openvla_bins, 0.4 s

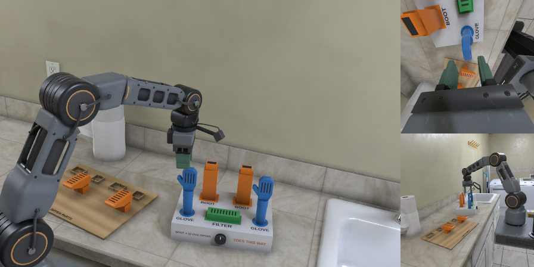R -46 78 1157, -3 91 42, -9 41 -91, 42. Base. Camera 809, 6 -90 -42

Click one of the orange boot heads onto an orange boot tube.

54 128 152 135 90 78 130 128 128 128
